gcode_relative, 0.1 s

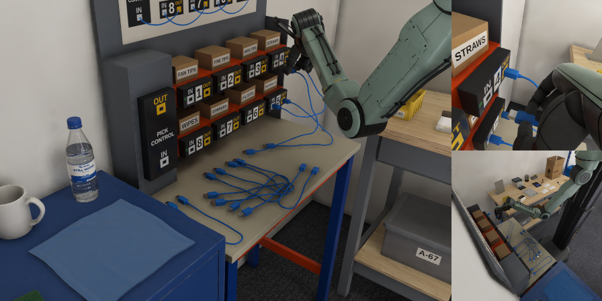R 678 -313 243, 40 4 -92, 8 -100 -1, 3, tips 23 39 128, 24 69 131, 8 54 75, -14 52 66. Base. Camera -176 830 714, 63 -61 -48, -69 -72 2

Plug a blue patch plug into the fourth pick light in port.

G91 G1 X10.0 Y-0.4 Z0.3 A0.2 B0.1 C-0.3 S0.0
